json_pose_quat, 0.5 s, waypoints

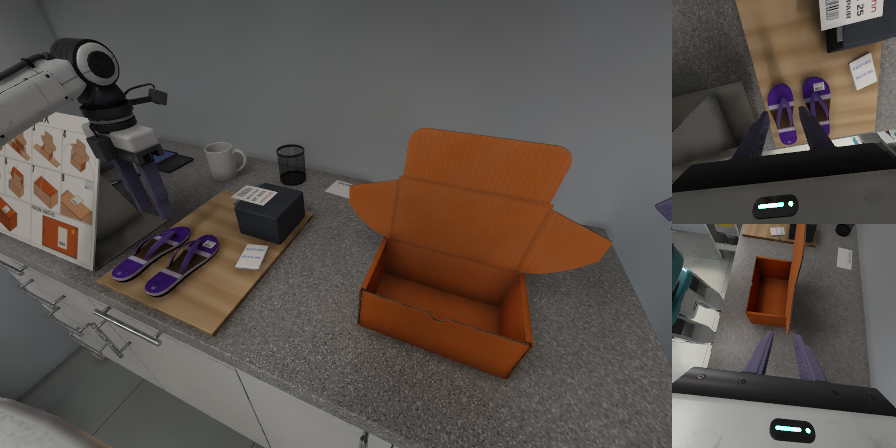R 556 -213 245, 0 56 -83, 100 0 0, 39. L 428 573 112, 0 0 -100, -2 -100 0, 55. Base. Head 25 38. Camera 148 36 445, 71 33 -61, 42 -91 0
{"right": {"position": [0.556, -0.213, 0.245], "rotation": [0.209, -0.676, -0.676, -0.206], "gripper": 0.039}, "left": {"position": [0.428, 0.573, 0.112], "rotation": [0.001, -1.000, 0.012, -0.001], "gripper": 0.055}, "base": [0.000, 0.000, 0.000], "head": [0.437, 0.662]}

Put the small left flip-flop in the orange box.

{"right": {"position": [0.556, -0.212, 0.245]}, "left": {"position": [0.426, 0.574, 0.039], "rotation": [0.001, -1.000, 0.012, 0.000]}}
